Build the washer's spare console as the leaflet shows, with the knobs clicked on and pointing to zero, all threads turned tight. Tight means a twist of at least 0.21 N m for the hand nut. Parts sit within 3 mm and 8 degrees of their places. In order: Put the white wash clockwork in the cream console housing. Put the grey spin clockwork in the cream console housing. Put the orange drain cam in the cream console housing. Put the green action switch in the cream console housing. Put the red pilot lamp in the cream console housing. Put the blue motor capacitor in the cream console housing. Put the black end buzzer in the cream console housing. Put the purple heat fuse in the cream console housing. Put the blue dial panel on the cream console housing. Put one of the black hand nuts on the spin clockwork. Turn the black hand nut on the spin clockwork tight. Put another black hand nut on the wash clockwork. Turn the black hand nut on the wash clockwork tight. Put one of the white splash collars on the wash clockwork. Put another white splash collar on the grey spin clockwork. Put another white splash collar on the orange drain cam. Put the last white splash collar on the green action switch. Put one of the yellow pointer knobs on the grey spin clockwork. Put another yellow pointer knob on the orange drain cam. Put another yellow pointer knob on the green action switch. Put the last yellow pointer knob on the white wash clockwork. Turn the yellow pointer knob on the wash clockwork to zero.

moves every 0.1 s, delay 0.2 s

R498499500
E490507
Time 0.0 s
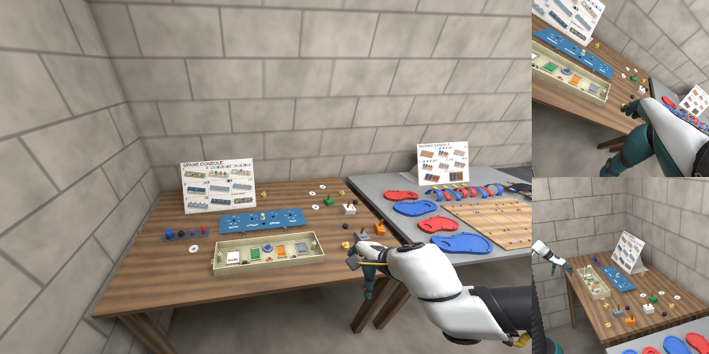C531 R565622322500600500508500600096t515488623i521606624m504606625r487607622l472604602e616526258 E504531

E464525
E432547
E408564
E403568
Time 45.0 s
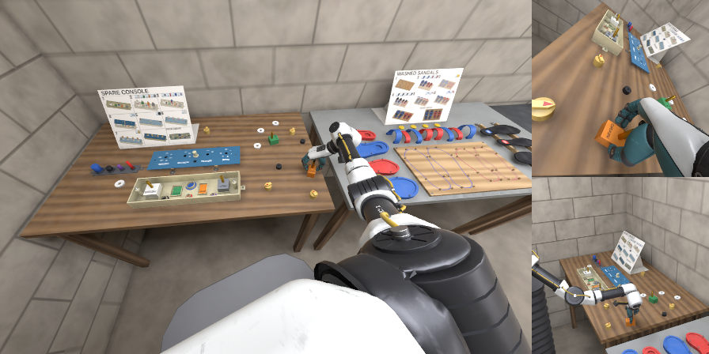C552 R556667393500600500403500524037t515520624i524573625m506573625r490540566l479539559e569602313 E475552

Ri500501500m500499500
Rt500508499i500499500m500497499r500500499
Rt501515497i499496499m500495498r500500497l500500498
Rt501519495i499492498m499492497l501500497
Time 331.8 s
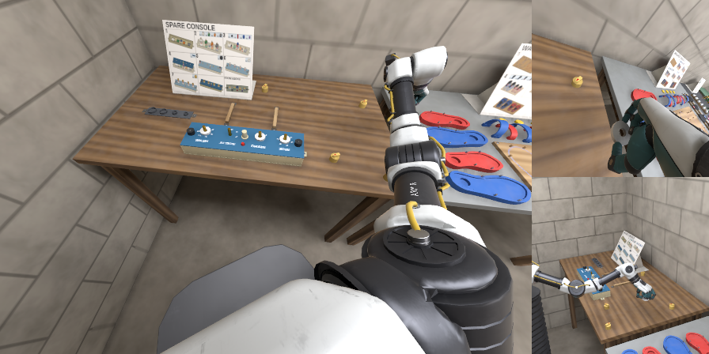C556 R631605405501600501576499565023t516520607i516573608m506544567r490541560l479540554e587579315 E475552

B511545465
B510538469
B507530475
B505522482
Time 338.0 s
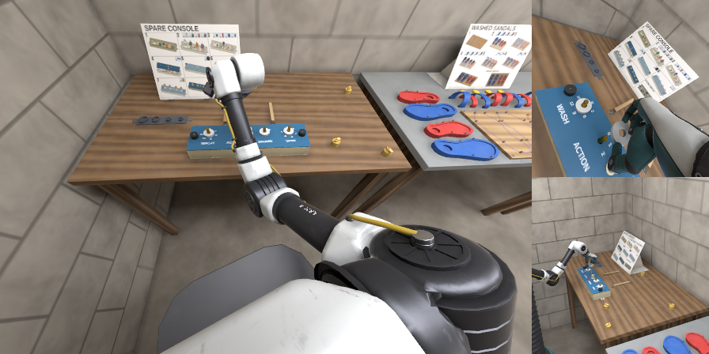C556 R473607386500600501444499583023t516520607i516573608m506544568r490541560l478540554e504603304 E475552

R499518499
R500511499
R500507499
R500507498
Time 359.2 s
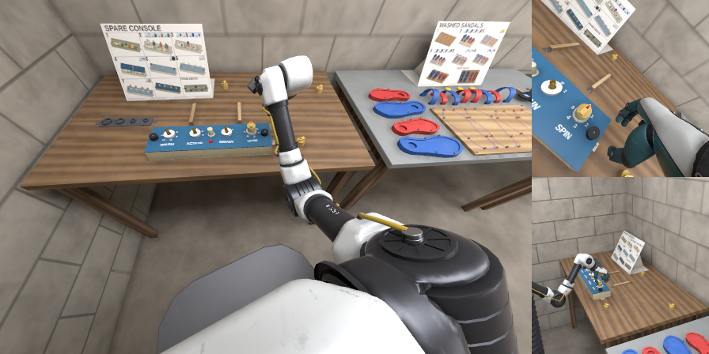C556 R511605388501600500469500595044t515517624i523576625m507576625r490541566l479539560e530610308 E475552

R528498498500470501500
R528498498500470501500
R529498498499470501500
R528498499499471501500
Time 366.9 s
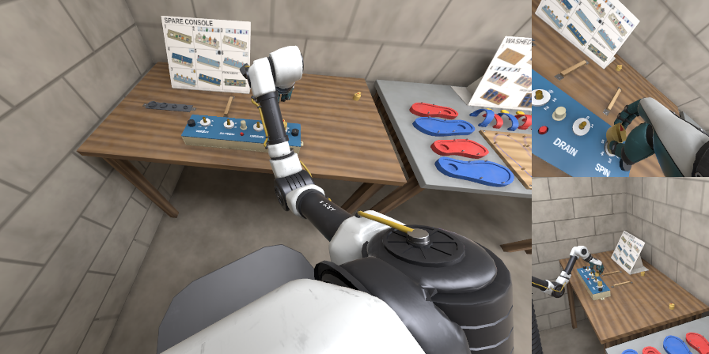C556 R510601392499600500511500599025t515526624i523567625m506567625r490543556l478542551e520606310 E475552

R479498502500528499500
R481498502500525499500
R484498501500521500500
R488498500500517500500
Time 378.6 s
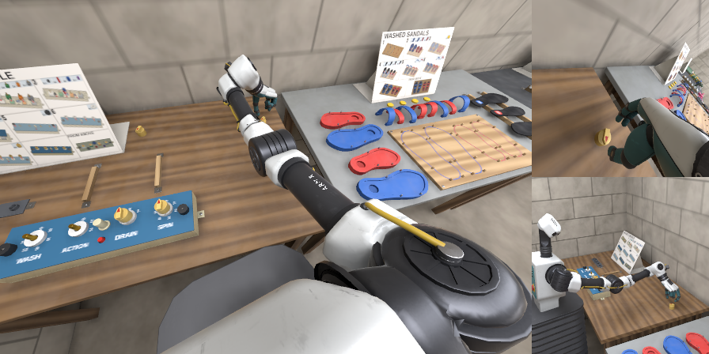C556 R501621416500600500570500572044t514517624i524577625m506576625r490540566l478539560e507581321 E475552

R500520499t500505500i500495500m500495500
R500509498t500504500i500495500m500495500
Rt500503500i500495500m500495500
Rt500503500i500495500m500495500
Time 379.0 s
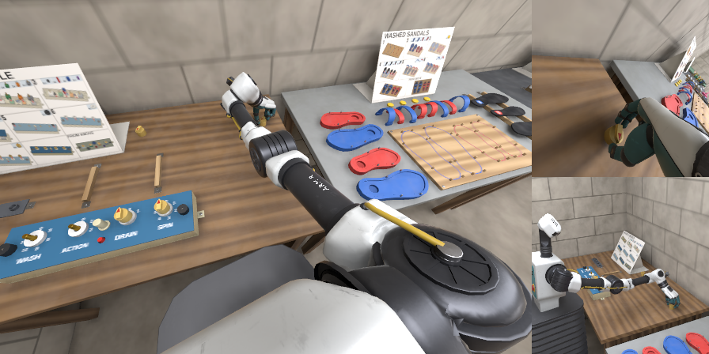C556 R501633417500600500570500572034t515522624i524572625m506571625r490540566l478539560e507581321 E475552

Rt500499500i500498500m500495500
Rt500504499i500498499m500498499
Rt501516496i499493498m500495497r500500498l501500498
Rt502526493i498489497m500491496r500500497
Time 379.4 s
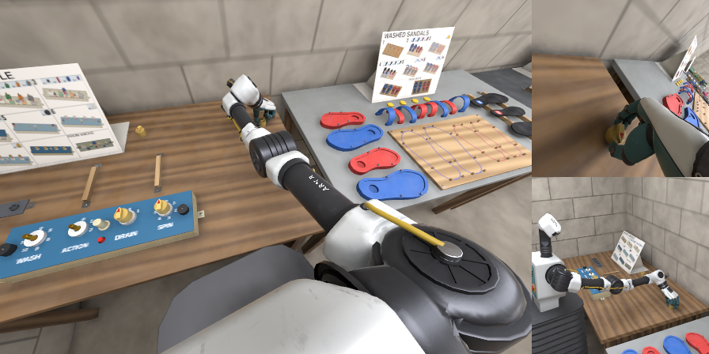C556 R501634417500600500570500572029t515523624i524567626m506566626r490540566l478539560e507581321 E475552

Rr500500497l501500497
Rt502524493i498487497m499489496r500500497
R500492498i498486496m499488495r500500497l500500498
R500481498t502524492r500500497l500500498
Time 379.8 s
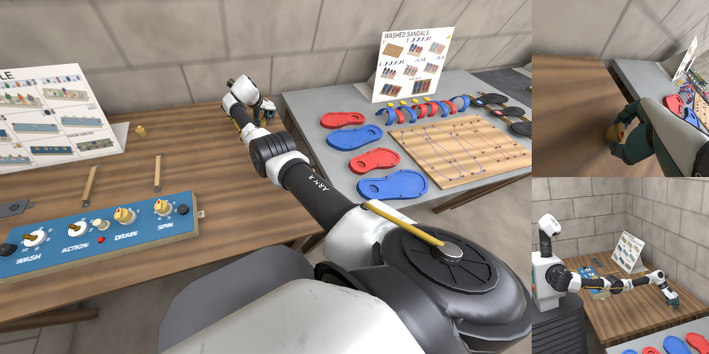C556 R501634417500600500570500572025t515526624i524567625m506567625r490540563l479539557e507581321 E475552

R500469498t503525492r500500497l500500498
R500460498m500488496r500501497l500501498
R500454498t503526491i498486495l500501498
R499447498r500501498l500501498
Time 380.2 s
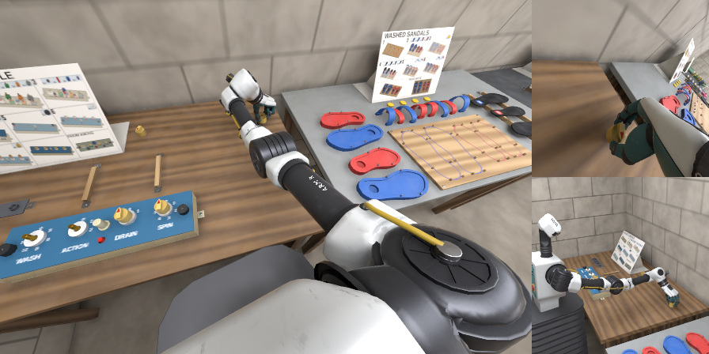C556 R501627417500600501570500572025t515526624i524567625m506566625r490540560l479540555e507582320 E475552

R499451498
R500459499
R500472498t502526491m500487495r499501499l500501499
R500486498
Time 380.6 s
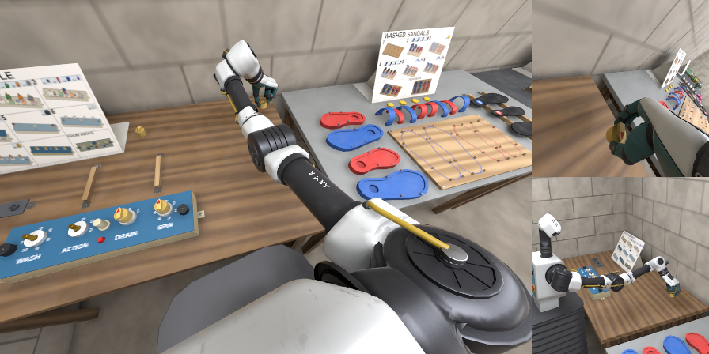C556 R500608417500600501570500572025t515526624i523567625m506566625r490541557l478541552e506576322 E475552

hold
R500498499r500502499
hold
B500500501
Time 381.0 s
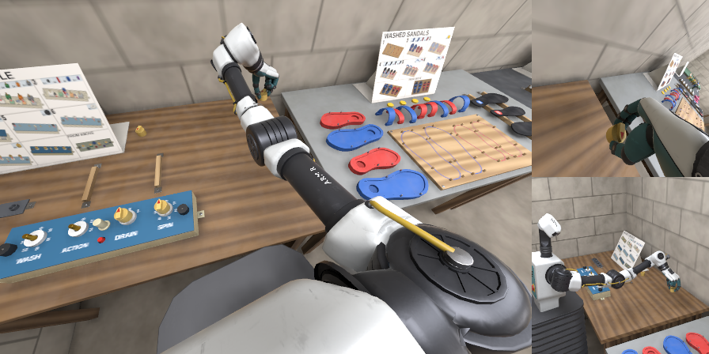C556 R501601417500600500570500572025t515526624i523567625m506566625r490542556l478542551e505573323 E475552

B499502507
B498506520
B497511534
B496516547
B495519557
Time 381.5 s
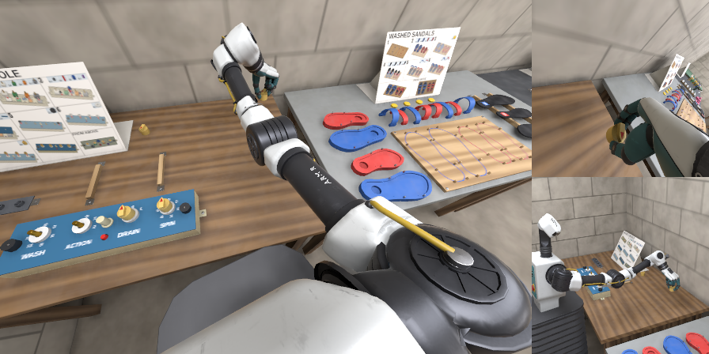C556 R500601416500600500570500572025t515526624i523567625m506566625r490543556l478542551e505573323 E475552

B493521566
B492522571
B492523573
B493522571
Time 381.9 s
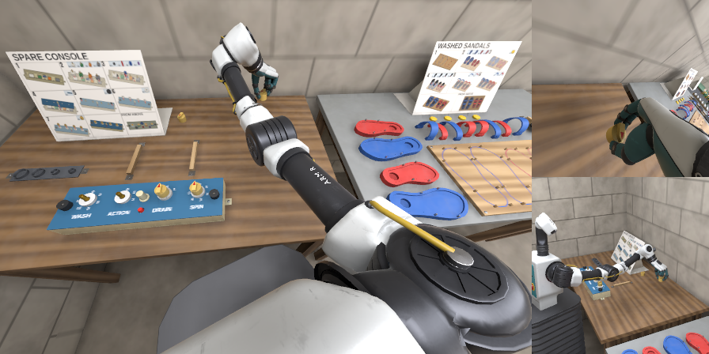C556 R500601416500600500569500572025t515526624i523567625m506566625r490543556l478542551e505573323 E475552

B494521567
B494519559
B495515549
B496511538
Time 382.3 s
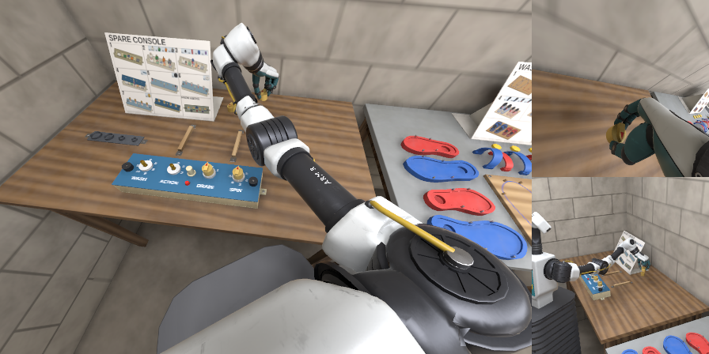C556 R501601417500600500570500572025t515526624i523567625m506566625r490543556l478542551e506573323 E475552

B498508525
B500504511
B502501509
B505501519
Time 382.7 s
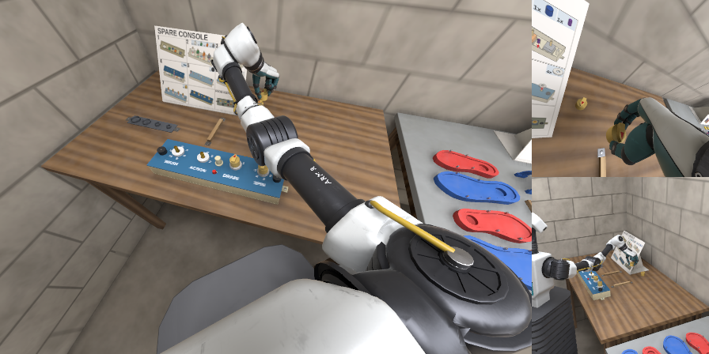C556 R501601417500600501570499572025t515526624i523567625m506566625r490543556l478542551e506573324 E475552

B510502534
B513503546
B516504557
B518505565
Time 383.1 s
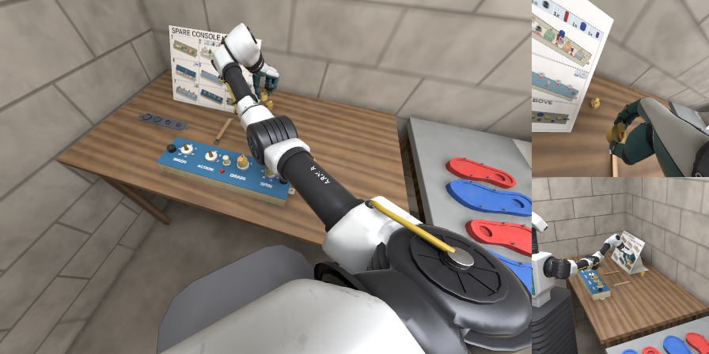C556 R500601417500600501570500572025t515526624i523567625m506566625r490543556l478542551e504573324 E475552

B519505570
B520505572
B520505572
B518505568
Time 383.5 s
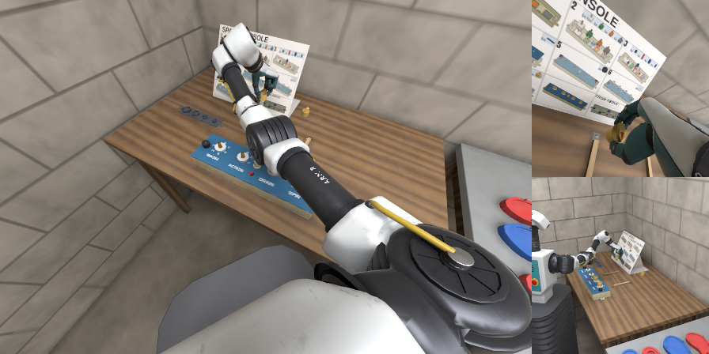C556 R500601417500600500570500572025t515526624i523567625m506566625r490543556l478542551e505573323 E475552

B516504560
B514504551
B511503538
B507501524
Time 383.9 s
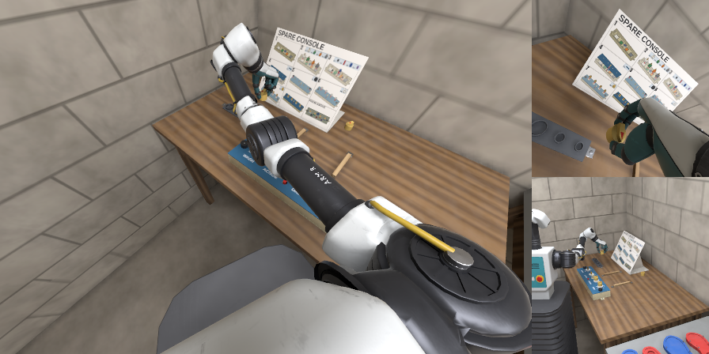C556 R501601416500600500570500572025t515526624i523567625m506566625r490543556l478542551e506573323 E475552

B502500510
hold
Rt501526491i498486496
hold
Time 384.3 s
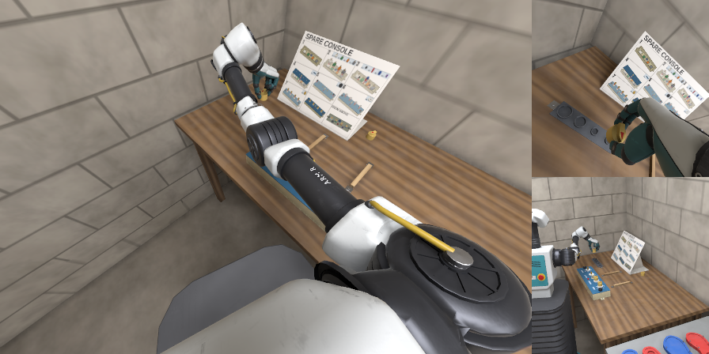C556 R501601416500600500570500572025t515526624i523567625m506566625r490543556l478542551e506573322 E475552

hold
R499499499
R500499498
R501499498e502492499
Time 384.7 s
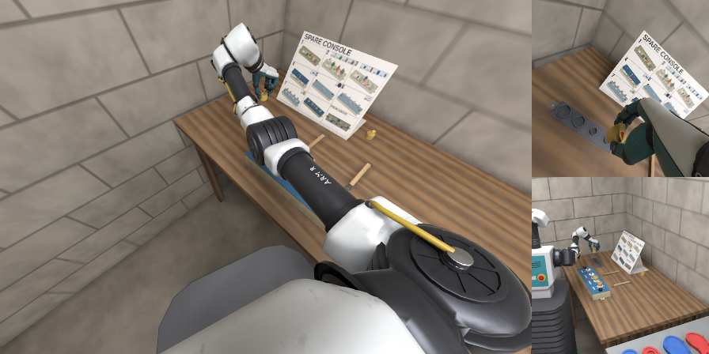C556 R501601417500600500570500572025t514526624i523567625m506566625r490543556l478542551e505573323 E475552

Re502485498
R500497498e502480497
Re502481497
Re502478498
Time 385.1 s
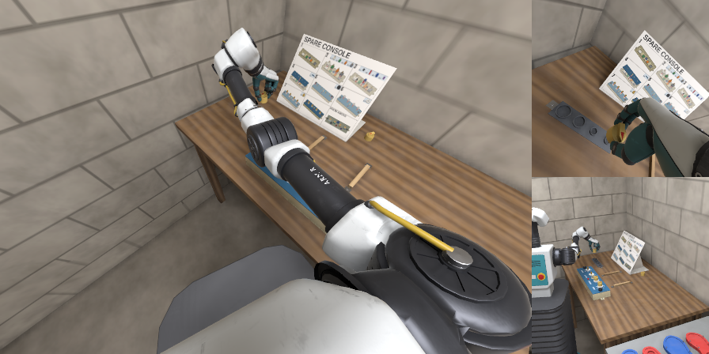C556 R500604418500600501569500572025t514526624i523567625m506566625r490543556l478542551e505573323 E475552

Re502477498
R500498498e502478499
Re501481499
R500498498
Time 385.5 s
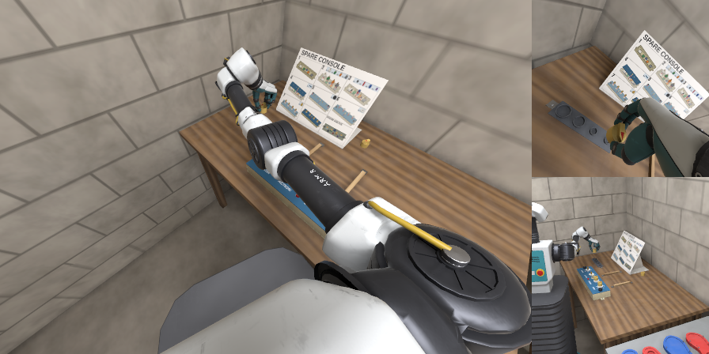C555 R499613420500600500569500572025t514526624i523567625m506566625r490543556l478542551e505573325 E475552

Re500491501
hold
hold
hold
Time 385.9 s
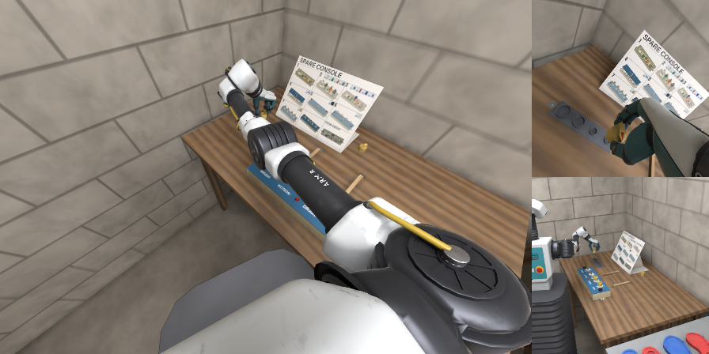C554 R498617421500600500569500572025t514526624i523567625m506566625r490543556l478542551e504573326 E475552

hold
R500497497500499500500
R504497496500494500500
R508498493500489500500
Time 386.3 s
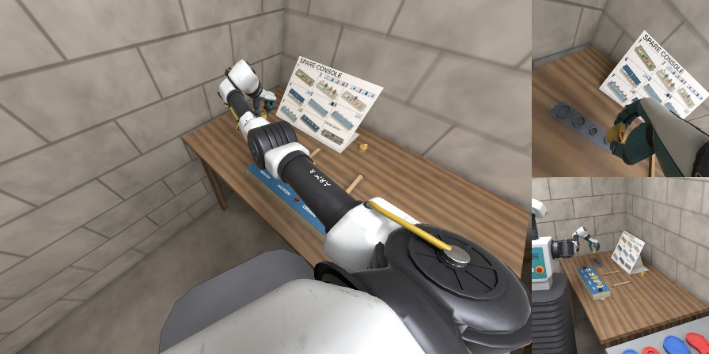C554 R498617422500600500569500572025t514526624i523567625m506566625r490543556l478542551e504573326 E475552

R511498491500485500500
R512497489500479500500
R515497488500475500500
R517498486500472500500t503526491m500486494
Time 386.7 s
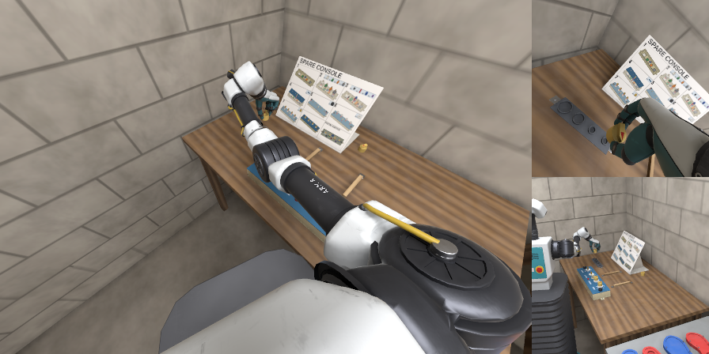C554 R501617420500600500559500581025t514526624i523567625m506566625r490543556l478542551e508584323 E475552

R517498484500471500500
R517498483500471500500
R516497482500470500500
R516497481500470500500
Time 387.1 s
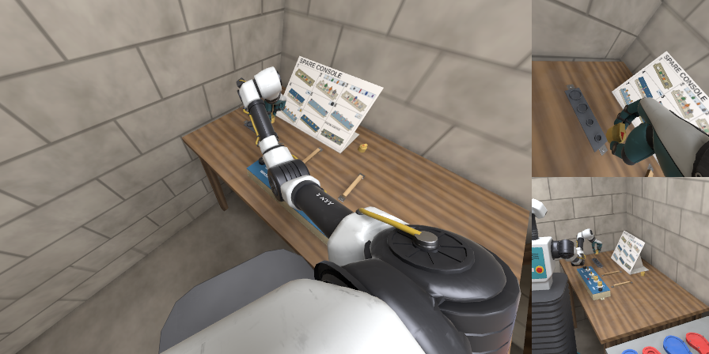C554 R508617415500600500524500597025t514526624i523567625m506566625r490543556l478542551e518599318 E475552

R515497480500470500500
R514498479500470500500
R513498477499470500500
R513498476499470500500
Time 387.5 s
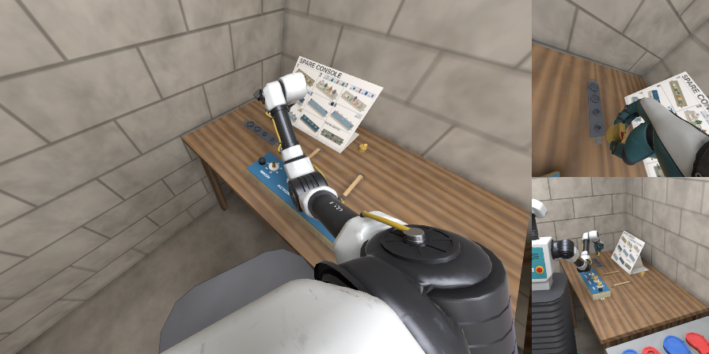C554 R514617407500600501481499598025t514526624i523567625m506566625r490543556l478542551e533607315 E475552

R512498475499471501500
R511498473499471501500
R510498472499471501500
R509498470499471500500
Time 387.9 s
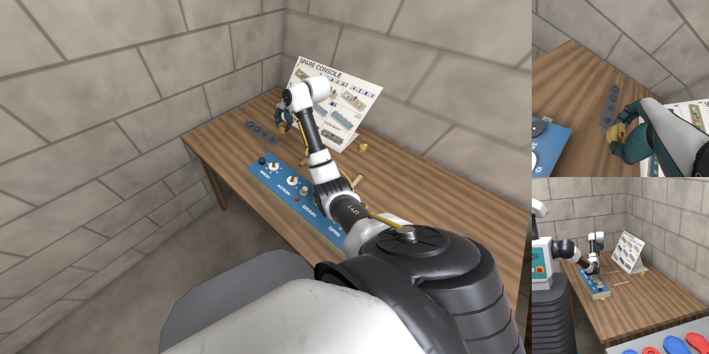C554 R520617398501600501441500581025t514526624i523567625m506566625r490543556l478542551e551609312 E475552

R508498468499470500500
R507498466499470501500
R506498465499471501500
R505498463499471501500
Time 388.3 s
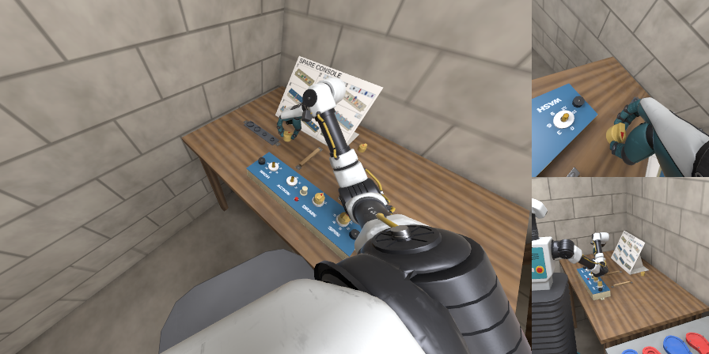C554 R523617387501600501415500553025t514526624i523567625m506566625r490543556l478542551e567606309 E475552

R504498461499471500500
R503498459499471500500
R502498459499471500500
R501498460499472500500t504526491
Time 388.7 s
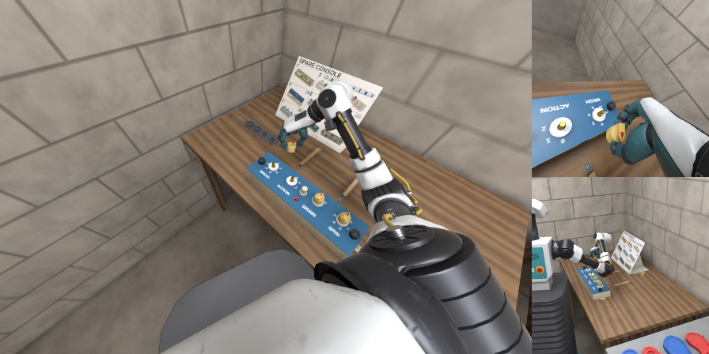C554 R526617370501600501400500507025t514526624i523567625m506566625r490543556l478542551e580601305 E475552

R501498463499475500500
R501499469499479500500
R501499476499483500500
R500498486499490500500
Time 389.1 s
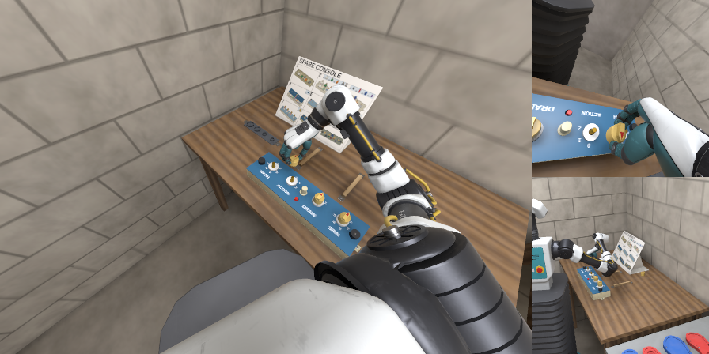C554 R526617354500600501406501467025t515526624i523567625m506566625r490543556l478542551e587598302 E475552

R500498495
hold
hold
hold
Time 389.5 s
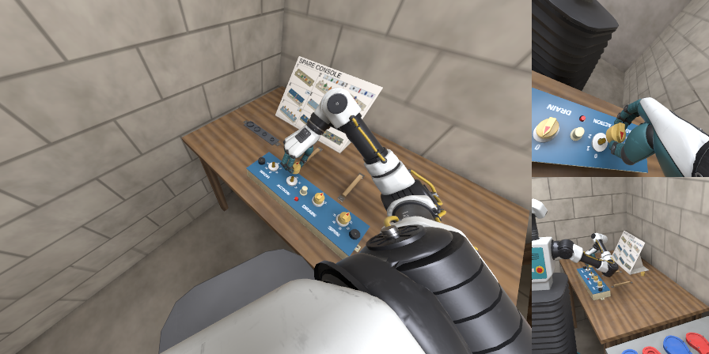C554 R527617347500600501412500452025t516526624i523567625m506566625r490543556l478542551e589597302 E475552

hold
hold
R498499500
hold
R498499499
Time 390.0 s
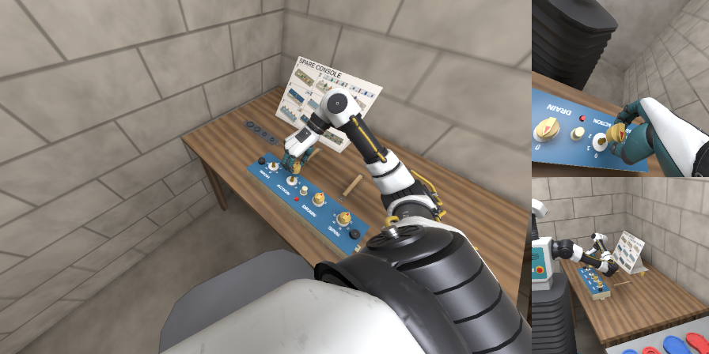C554 R527617347500600500412500452025t516526624i523567625m506566625r490543556l478542551e589597302 E475552

hold
hold
Rt501526491
hold
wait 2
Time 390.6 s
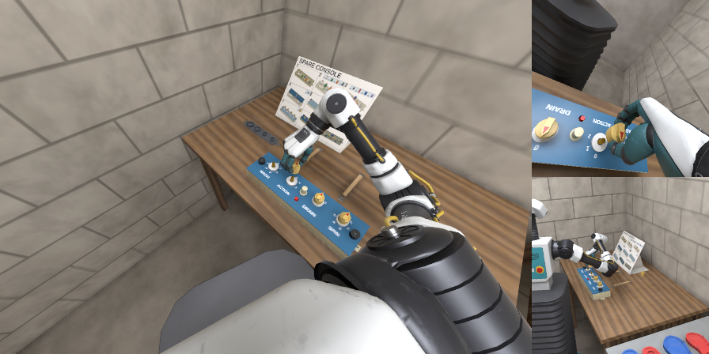C554 R526617347500600500412500452025t516526624i523567625m506566625r490543556l478542551e588598302 E475552

hold
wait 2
R500510500
R500521501500501500500
R500524501
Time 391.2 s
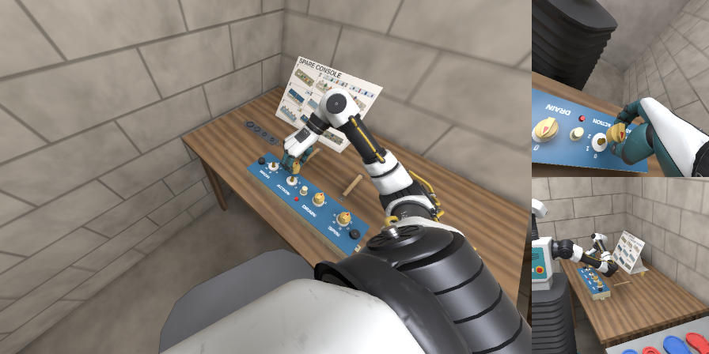C554 R526617347500600500412500452025t515526624i523567625m506566625r490543556l478542551e588598302 E475552

R499519500
R499513499
R499509499
R499506499
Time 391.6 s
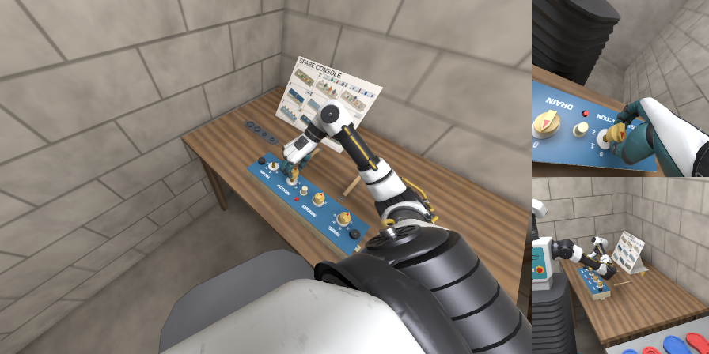C554 R527626348500600500412500453025t515526624i523567625m506566625r490543556l478542551e586602299 E475552

R499506499
R499507499
R500508499
R500505499
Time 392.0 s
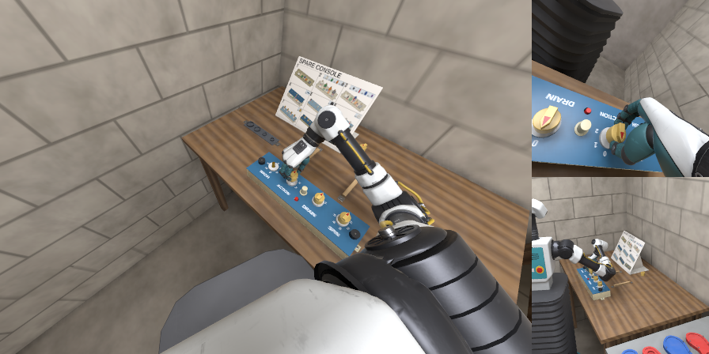C554 R527630348500600500412500453025t515526624i523567625m506566625r490543556l478542551e585604297 E475552

hold
hold
R499499499
R499501499
R499503499
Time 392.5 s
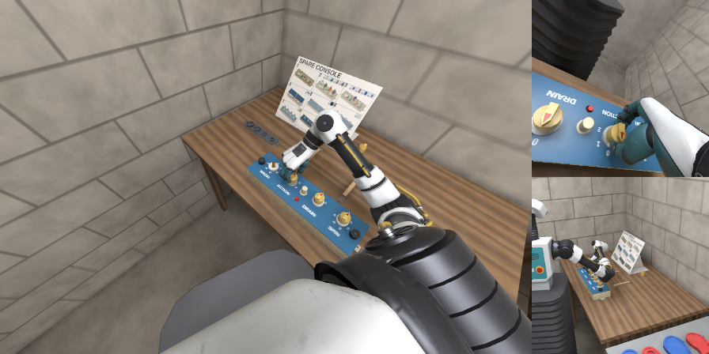C554 R527633348500600500412500453025t515526624i523567625m506566625r490543556l478542551e585606296 E475552

R499504500
R499505499
R500507499
R500509500
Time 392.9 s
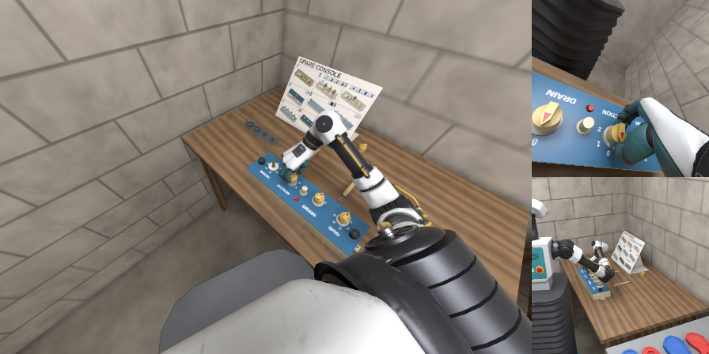C554 R527634348500600500412500453025t515526624i523566625m506566625r490543556l478542551e584606296 E475552

R499499500500500500500
Rt503528491m500488496
hold
hold
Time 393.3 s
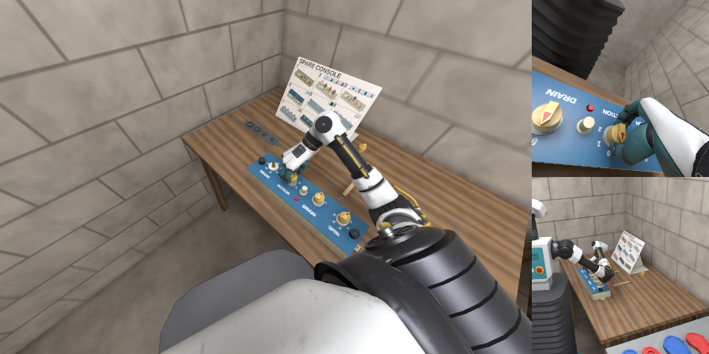C554 R527634348500600501412500453025t514525624i523566625m506565624r490543556l478542551e584606297 E475552

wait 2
Rt503526491i499487496m499488495
R499498499t501513497i499494499m500494498
Rt500499500i499500500m501500500
R500498499t500498500i499502500m500502500
R500498499t500496500i500504500m500504500
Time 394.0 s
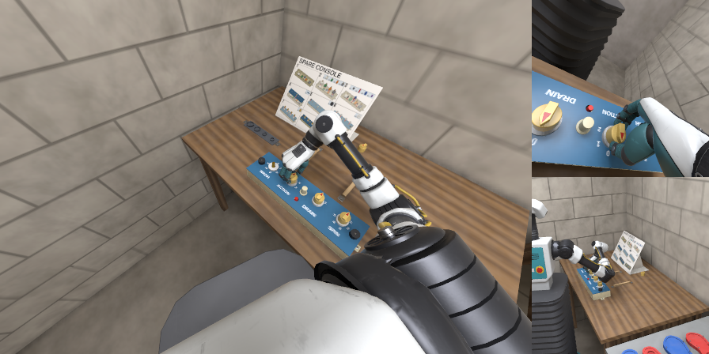C554 R527634348500600501412500453026t515525624i524566625m506566625r490543556l478542551e584606296 E475552

Rt500495500i500507500m500507500r500498502l500499502
Rt500496500i500506500m500507500r500499504l501498503
Rt500499500i500503500m500504500r500498507l501498506
Rl500500504
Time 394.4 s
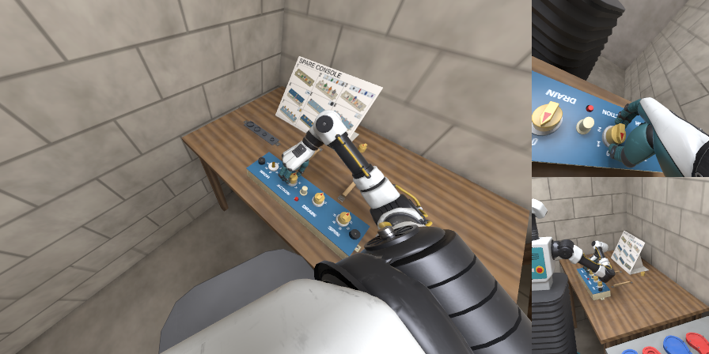C554 R527634348500600501412500453037t515520624i524572625m507572625r490542557l478541552e585606296 E475552

Rr500500504l500500503
R499491500t500498500i500502500m500502500r500500502l500500502
R499478501r500500502
R497469506500505500500i500502500
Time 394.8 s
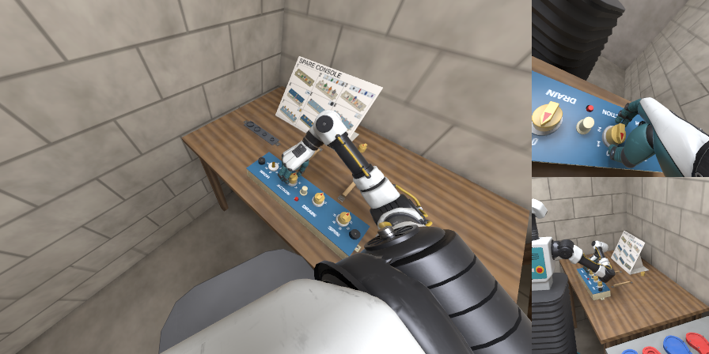C554 R527633348500600501412500453039t515519624i524574625m507574625r490541563l478540557e585606296 E475552

R493470515499513500500r500500502l501500501
R490478525499520500500r500499501
R488489531500525500500r500499501l501499501
R488496534500528499500
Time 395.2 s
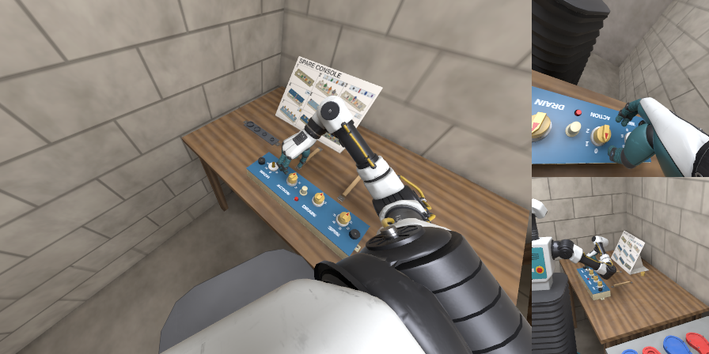C554 R525622353500600500407500464043t514518624i524576625m507576625r490541565l479540559e585602301 E475552

R487498535500529499500
R490499534501529500500
R496499532501528500500
R505498530501528500500
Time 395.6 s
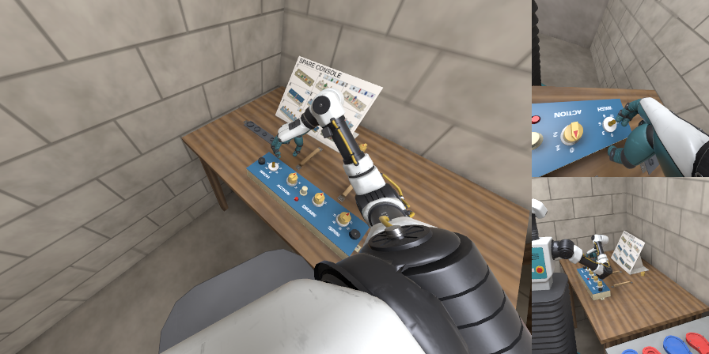C554 R521621365500600499400500498043t514518624i524576625m507576625r490540566l479539560e576605304 E475552

R512499528501529499500
R521499526501529499500
R528499524501529499500
R536499522501529499500
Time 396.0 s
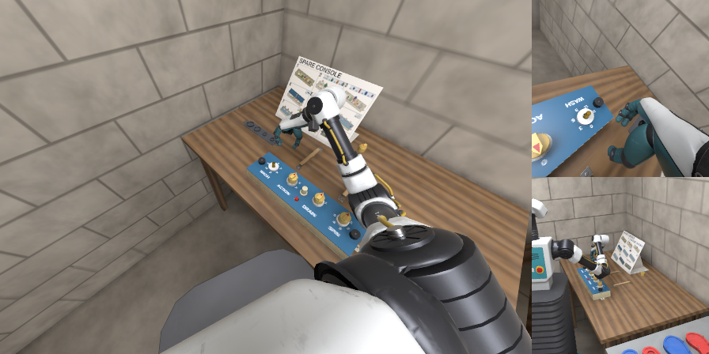C554 R522621378500600499408500538043t514518624i524576625m507576625r490540566l479539560e572607306 E475552

R542499520501529500500
R547498518501528500500
R549498515501526499500
R550498513500524499500
